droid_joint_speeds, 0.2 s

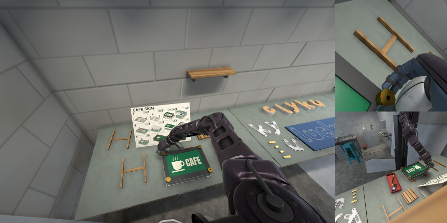R joints 65 40 -120 62 -23 30 78, 476 -194 896, 0 0 -100, 27 96 0, 22, tips 13 20 105, 20 54 106, 6 55 106, -8 34 55, -18 33 50. Torso joints 878. Base. Head -28 42. Camera 126 -42 1606, 66 -34 -67, -47 -89 0

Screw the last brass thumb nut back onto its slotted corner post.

[0.13, 0.24, -0.28, 0.78, 0.28, -1.38, 0.87, 0.93, 0.006, 0.046, -0.012, -0.001, 0.002, -0.006, 0.000, 0.000, -0.007, 0.000, 0.000, 0.000, 0.000, 0.000, 0.000, 0.000, 0.000, 0.000, 0.00, 0.00, 0.00]
